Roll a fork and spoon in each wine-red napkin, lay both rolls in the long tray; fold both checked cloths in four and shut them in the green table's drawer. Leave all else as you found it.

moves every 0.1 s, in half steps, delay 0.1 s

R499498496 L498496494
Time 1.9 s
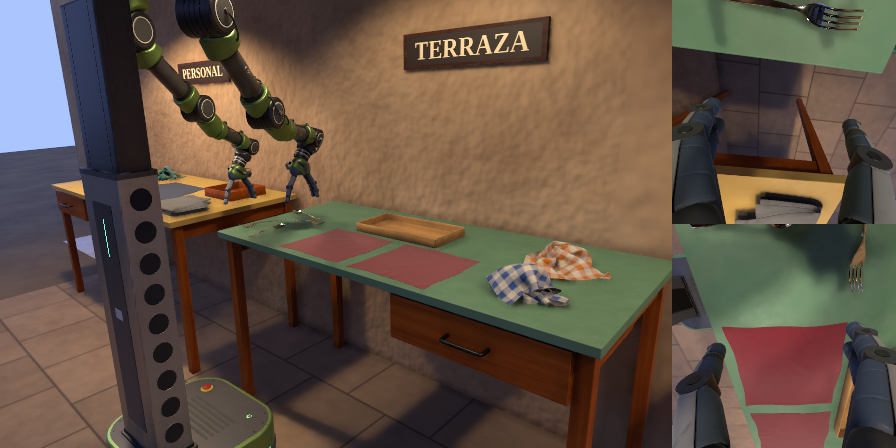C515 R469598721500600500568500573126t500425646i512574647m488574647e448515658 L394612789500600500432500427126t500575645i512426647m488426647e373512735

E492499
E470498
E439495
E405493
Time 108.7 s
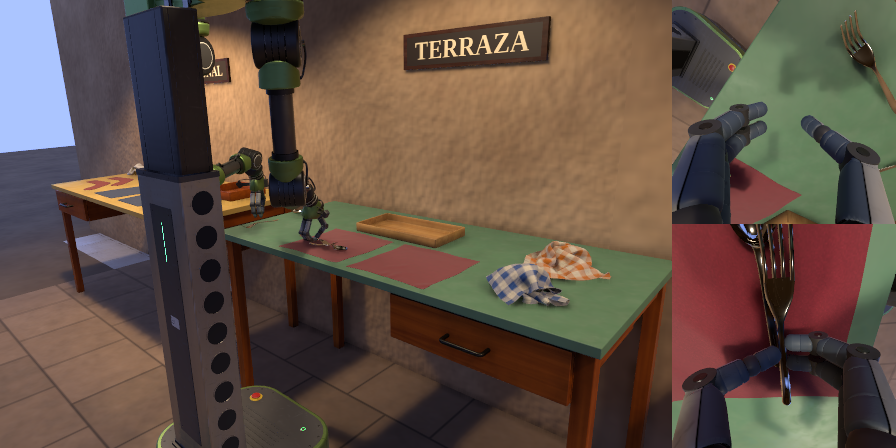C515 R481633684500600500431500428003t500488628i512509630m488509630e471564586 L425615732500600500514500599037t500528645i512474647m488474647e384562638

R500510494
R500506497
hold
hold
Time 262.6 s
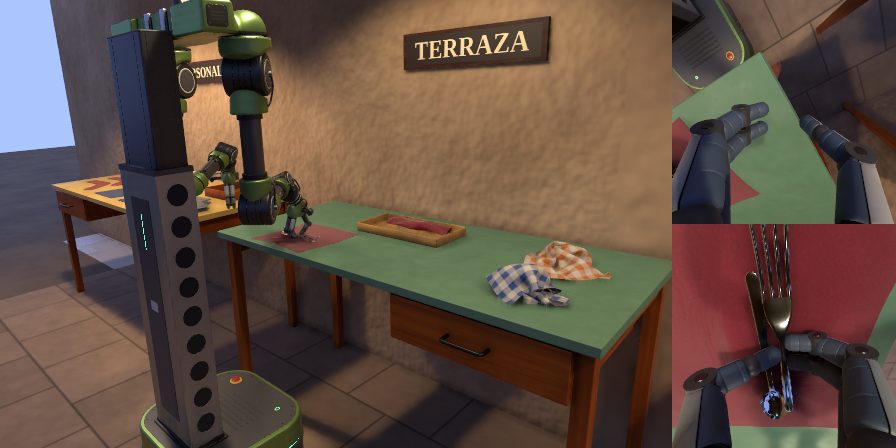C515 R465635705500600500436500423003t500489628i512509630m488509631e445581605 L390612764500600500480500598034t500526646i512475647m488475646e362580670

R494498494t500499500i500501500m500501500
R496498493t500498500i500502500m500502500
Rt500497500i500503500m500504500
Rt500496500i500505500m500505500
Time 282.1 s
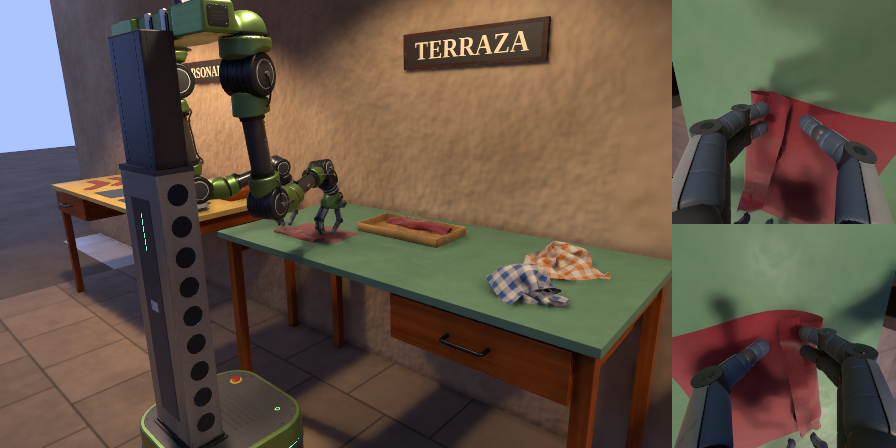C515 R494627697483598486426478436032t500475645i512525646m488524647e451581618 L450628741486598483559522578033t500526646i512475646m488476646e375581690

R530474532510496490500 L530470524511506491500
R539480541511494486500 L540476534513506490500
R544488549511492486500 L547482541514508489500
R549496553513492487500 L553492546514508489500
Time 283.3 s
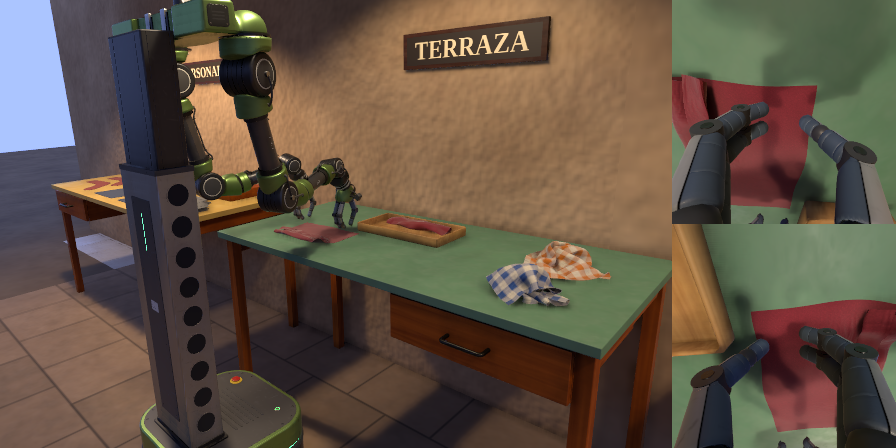C515 R512625716500600500431499427032t500475645i512525646m488524647e458578629 L469626758499600500568500573033t500526646i512475646m488476646e385579697

hold
hold
R500504500 L499504501
R503510503 L500510506
R506522506 L502520510
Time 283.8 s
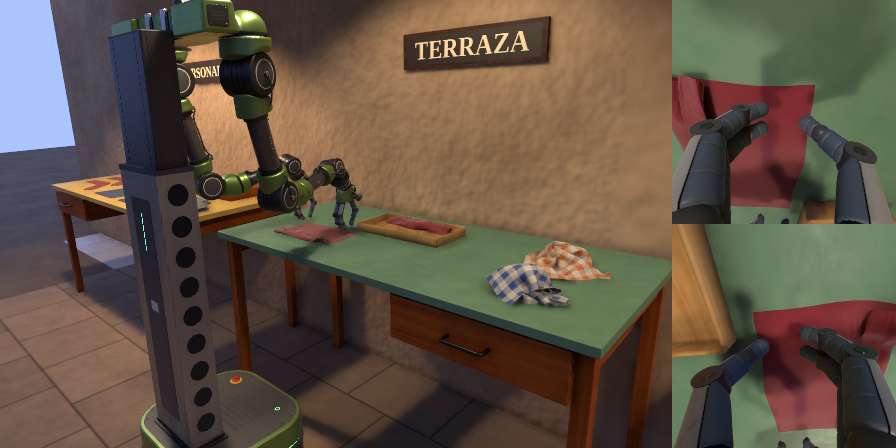C515 R512626717500600500431500427032t500475645i512525646m488524647e458578629 L469626758500600500569500573033t500526646i512475646m488476646e385579697

R507528507 L503524511
R506530506 L502528510
R504526504 L500526506
R501524499 L497522503
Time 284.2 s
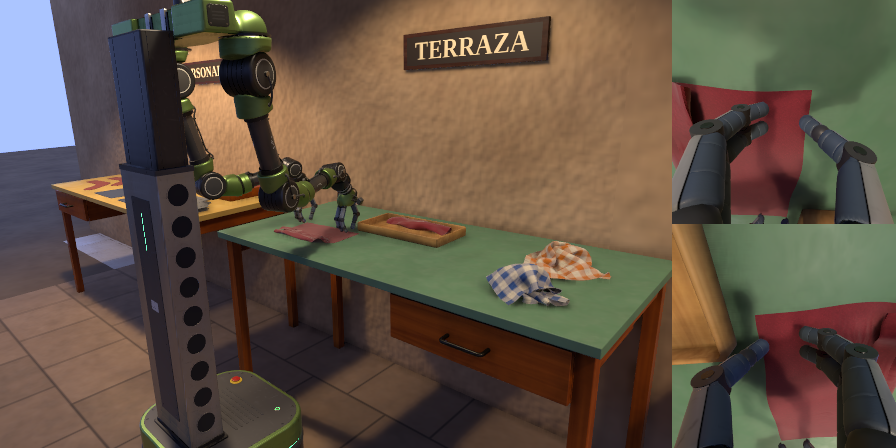C515 R513630718500600500431500427032t500475645i512525646m488524647e458578630 L469630760500600500569500573033t500526646i512475646m488476646e386579698

R500520497 L497518500
R499516499 L499514499
R499510499 L499512499
hold
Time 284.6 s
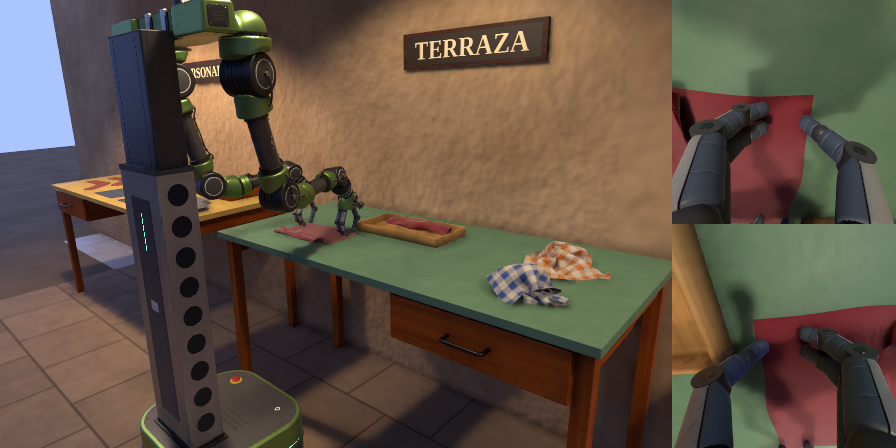C515 R513633718500600500431500427032t500475645i512525646m488524647e459578630 L469633760500600500569500573033t500526646i512475646m488476646e386579698

Ri500499500
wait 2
R497506497t500505500i500496500m500495500 L497502497t500495500i500505500m500505500
R494506494 L496502496
R493504493i500496500m500495500 L493502493t500495500
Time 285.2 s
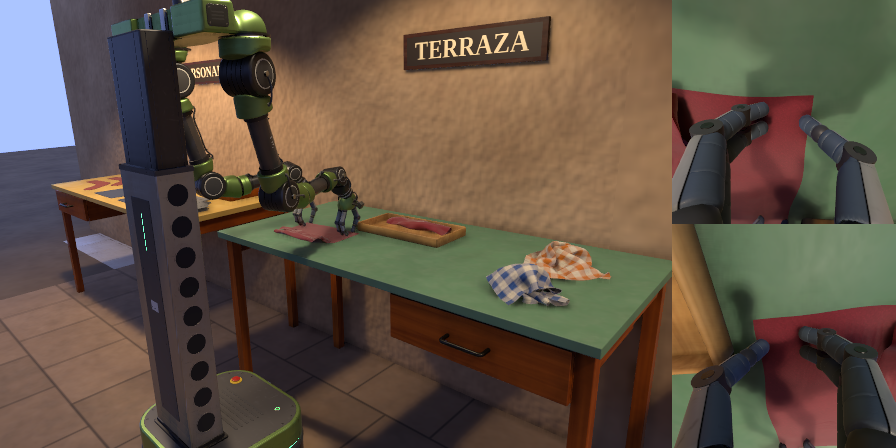C515 R513634718500600500431500427031t500476645i512523646m488524647e459578630 L469634760500600501569499573031t500525646i512476646m488476646e386579698

R491504492t500504500i500496500m500495500 L491502492t500495500i500505500m500505500
R491504492t500504500i500496500m500495500 L491502492t500495500i500505500m500505500
R491504492t500504500i500496500m500496500 L491502492t500495500m500505500
R493504490t500504500i500496500m500496500 L491502492t500495500i500505500m500505500
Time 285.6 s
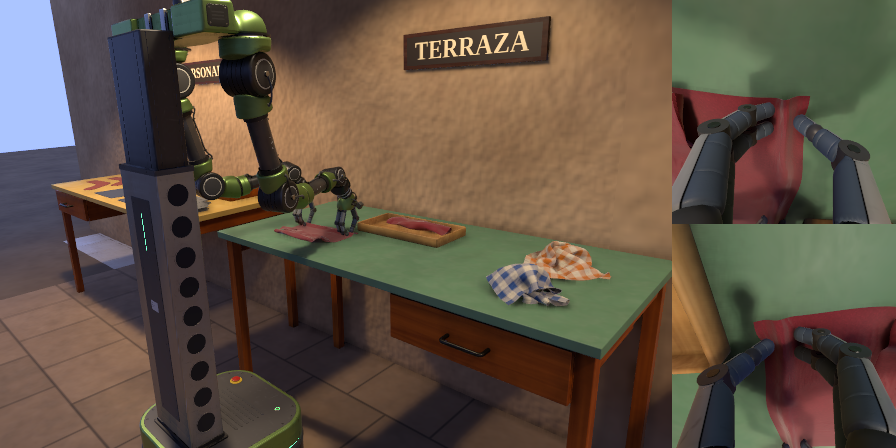C515 R513634717500600500431500427019t500481645i512518646m488517646e458578629 L468634759500600501569499573019t500518645i512482646m488482646e385579697

R493504490t500504500i500496500m500496500 L493502490t500495500i500504500m500505500
R491504489t500504501m500496501 L493502490t500495500i500504500m500505500
R490504490t500504501i500497501m500496501 L491502492t500495500i500505500m500505500
R490504490t500504500i500497500m500496500 L491502492t500496500m500505500
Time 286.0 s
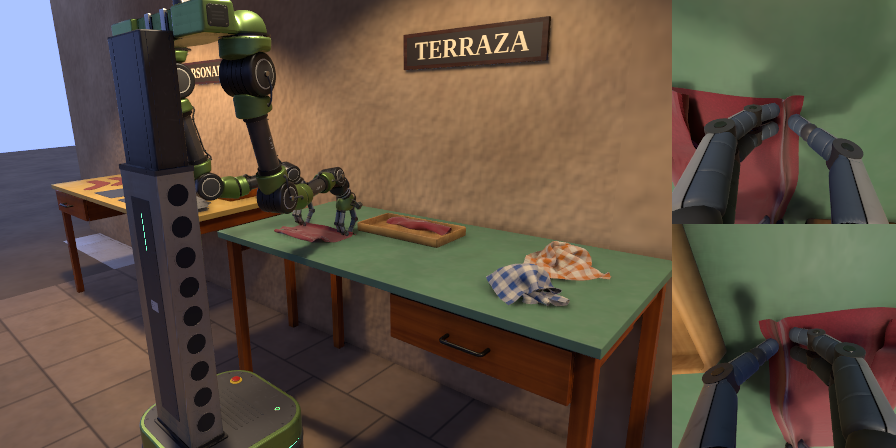C515 R512634716500600501431501427010t500486645i512514646m488513646e457578628 L467634758500600501569499573008t500512645i512487646m488488647e384580696

R491506492t500505500i500496500m500495500 L491502492t500496500i500504500m500505500
R494506492t500505500i500496500m500495500 Lt500496500i500505500m500505500
Rt500504500i500496500m500495500 Lt500495500m500505500
Rt500505500i500496500m500495500 Lt500497500i500505500m500506500
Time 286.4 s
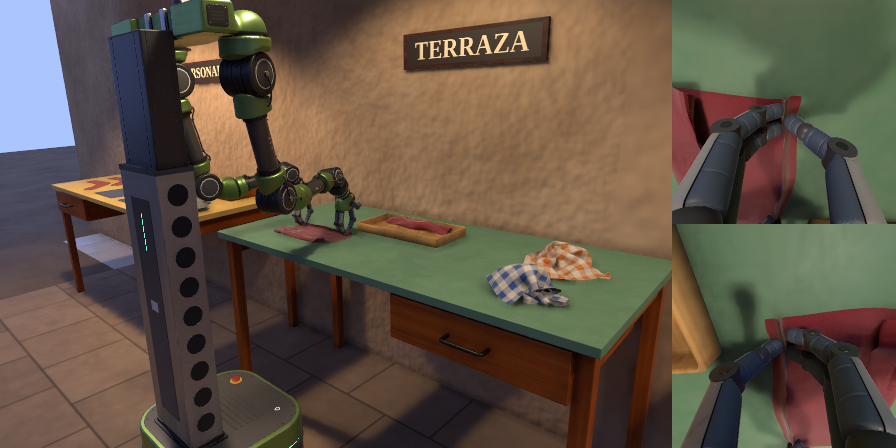C515 R511634715500600501431501427000t500491645i512510646m488507647e457579627 L467633757500600501569499573000t500508646i512492647m488493647e383580695

Rt500499500i500496500m500494500 Lt500500499i500506499m500507499
Rt500500499i500495500m500496499 Li500507499m500503499
Rt500500499i500495500m500499499 Lt500493498i500504498m500505498
Ri500494500 Lt500485494i500509495m500510495
